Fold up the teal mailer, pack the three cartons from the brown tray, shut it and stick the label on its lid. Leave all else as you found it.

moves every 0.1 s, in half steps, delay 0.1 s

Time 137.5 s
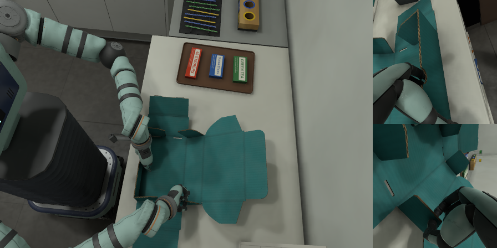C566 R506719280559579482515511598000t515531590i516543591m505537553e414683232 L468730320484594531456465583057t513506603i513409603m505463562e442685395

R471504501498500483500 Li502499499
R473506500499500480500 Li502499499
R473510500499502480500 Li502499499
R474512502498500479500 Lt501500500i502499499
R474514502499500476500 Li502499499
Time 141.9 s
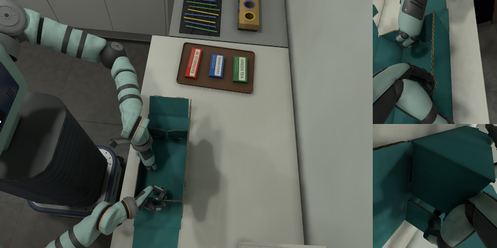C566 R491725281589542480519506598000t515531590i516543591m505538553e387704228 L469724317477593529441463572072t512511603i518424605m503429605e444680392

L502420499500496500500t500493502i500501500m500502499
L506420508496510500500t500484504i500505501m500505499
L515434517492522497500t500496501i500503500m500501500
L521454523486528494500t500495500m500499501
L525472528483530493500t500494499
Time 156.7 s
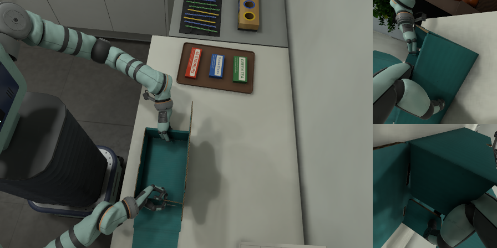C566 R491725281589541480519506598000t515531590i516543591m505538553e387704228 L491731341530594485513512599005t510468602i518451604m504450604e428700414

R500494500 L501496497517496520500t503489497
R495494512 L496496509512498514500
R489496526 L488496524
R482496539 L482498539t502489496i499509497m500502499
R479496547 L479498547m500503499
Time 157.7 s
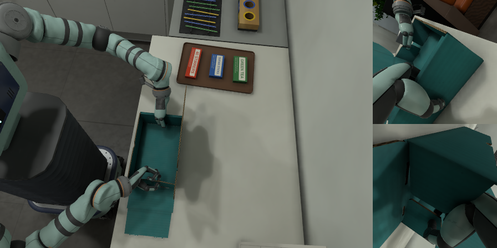C566 R484724300589541479520506598000t515531590i516543591m505538553e383716245 L484730360519598496509503600005t510468603i517451604m504450604e422697430

R473496561 L475498562e468500539
R474498558 L475498560e466500535
R474498556 L474498556
R476496550 L478500549
R479498547500502500500 L482498543t501489496
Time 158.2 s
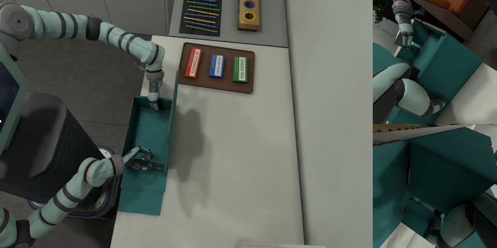C566 R477724316589541479520506598000t515531590i516543591m505538553e380722259 L477730376520598495510503599005t510468603i517451604m504450604e412697441

R483498538 L483498538
R485498528 L486498530
R489498514e503502505 L491498513501502502500
hold
L499498498
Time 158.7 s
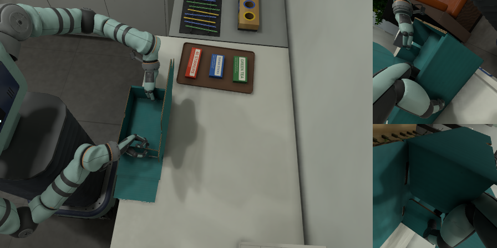C566 R473724325589541478521506598000t515531590i516543591m505538553e379724264 L474731384519598495511503599005t510468603i517451604m504450604e409695445

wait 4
L497500499
R497496499
hold
hold
Rt501509495i502490493 Lt501491497i500507497m500502499
Rt500503499i501496498 Lt500497499i500502499m500501500
Rt500499500i500501500 Lt500501500i500499500m500499500
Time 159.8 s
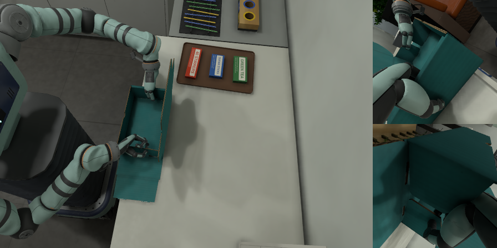C566 R473724325589541478521506598000t515531591i516543591m505538553e379724264 L474731384519598495511503599006t509468603i517450604m504450604e409695445

Rt500498500 Lt500501500i500499500m500498500
Rt500498500i499502500 Lt500502500i500498500m500498500
Rt500497500i499503500 Lt500502500i500498500m500497500
Rt500494500i499507500m500500501 Lt501507500i500494500m500494500
Rt499490500i498513500m500500502 Lt502514501i500486501m500488501
Rt498487501i498516500m500498506 Lt502519501i500483501m500484501
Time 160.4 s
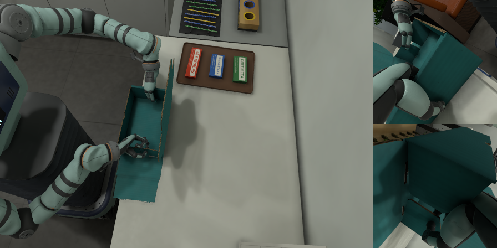C566 R473724325589541478521506598005t515526591i515548592m505538553e379724264 L474731384518598495511503599016t510473603i517445605m504444604e409695445

Rt498484502i498518500m500498506 Lt502521501i501482500m500482501
Rt499488501i499513499m500499506 Lt502520501i501482500m500481500
Rt498494499m500501504 Lt501519500i501482500m500481500
Rm500501503 Lt501516499m500485500
Rt500500499 Li500492499
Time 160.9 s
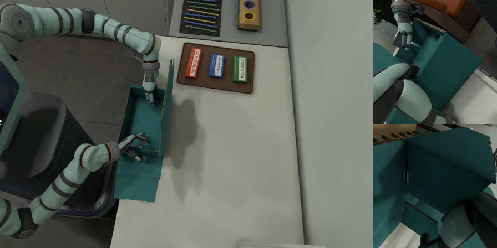C566 R473724325589541478521506598031t512509592i513569591m505536561e379724264 L474731384519598495511503599075t512503605i518416605m504416606e409695445

hold
hold
hold
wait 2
R497490499
R497482499 L497494499
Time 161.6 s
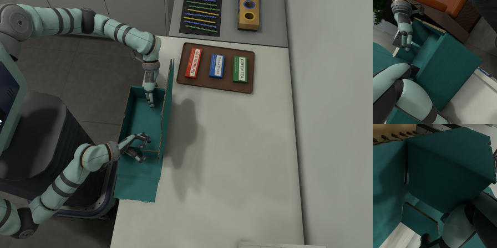C566 R473724325589541478521506598031t513509591i513569591m505537562e380724264 L474731384519598495511503599081t513510603i518412605m504411606e409695445

R495474498 L499484498
R490464498 L502472499
R486452498502498504500e517494498 L501458502
R484446499505498509500e536486486 L501442502
R488448499505496515500e545482491 L499428498500502500500
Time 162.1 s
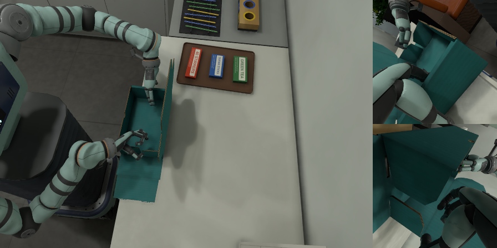C566 R471715325588543480520505598031t513509591i513569591m505537562e384722263 L475724385519598495511503599081t513510603i518412605m504411606e411690447

R491458496506494521500 L498426492
R486474485511496526500 L498440470501500506500
R480492474515500530500 L499460445502498513500
R478498471516500532500 L500482426504496516500
R478500471516500532500 L500500417503496519500
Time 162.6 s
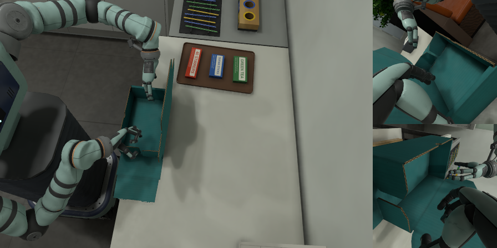C566 R467709322576564488517499599031t513509591i513569591m505537562e389720262 L475709376513599497510502599081t513510603i518412605m504411606e422683444

R478500471517500529500 L499518422505496518500e542514442
R478500471517500529500 L497534437503496514500
R478500471515500530500 L497552463
R478502471516500532500 L499566489500500500500
R478502471516500532500e504492473 L497568499
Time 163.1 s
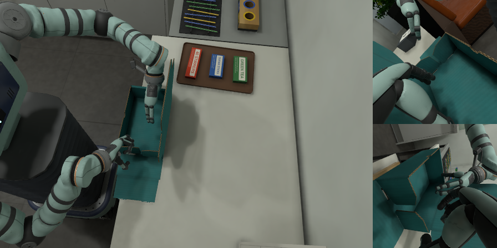C566 R460710314554584500518488598031t513509591i513569591m505537562e389718255 L474720360500600500507500600081t513510603i518412605m504411606e427689433

R481502472515498530500e502492474 L497560499
R480502470515498530500e502488468 L498534501
R480502470516500532500e498486465 L498508501
R479506468516502532500e491488469 L497498499500500500500
R479508463517502529500e483494471 L497496499
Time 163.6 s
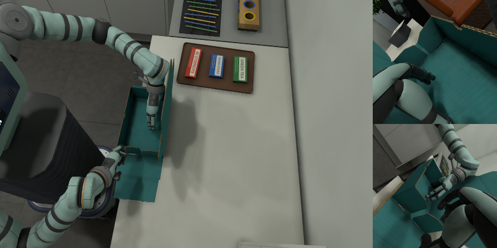C566 R454712306526595515523479595031t513509591i513569591m505537562e388715246 L474731361500600500507500600081t513510603i518412605m504411606e424694431

R481518454521506523500
R483530446522512518500
R489544443523514506500
R493556447521516496500
R495558460517512494500e442526536
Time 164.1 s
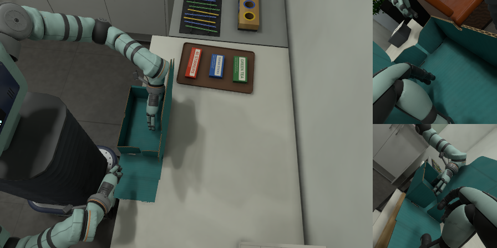C566 R449721293514593534535463586031t513509591i513569591m505537562e371719245 L474730360500600500507500600081t513510603i518412605m504411606e424694431

R495550478514504493500e463520537
R498530492
R499508498502500499500
hold
hold
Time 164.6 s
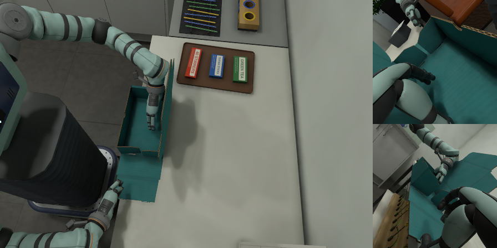C566 R449730288519589542536454581031t513509591i513569591m505537562e366722249 L474730360500600500507500600081t513510603i518412605m504411606e424694431

hold
hold
hold
R498496501 L499496503
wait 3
R500512500 L496510497
